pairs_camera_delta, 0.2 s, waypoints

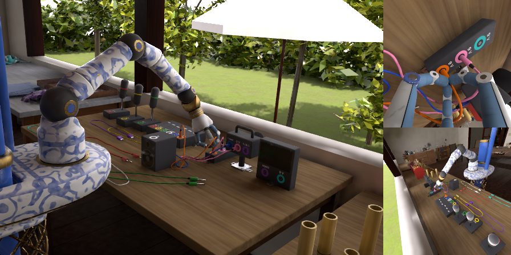R 92 84 1570, 45 88 13, 85 -38 -38, 3, tips 0 -6 128, 9 7 130, -10 6 130. Base. Camera 1376, 5 -95 -31

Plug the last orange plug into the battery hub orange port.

position x=+2 y=+4 z=+0 rotation rx=-0.2 ry=-0.1 rz=+0.7 grip=-3 thumb thumb_x=+0 thumb_y=-2 thumb_z=+2 index index_x=-7 index_y=-6 index_z=-2 middle middle_x=+9 middle_y=-5 middle_z=-2 | base forward=+0 left=+0 turn_left=+0.0
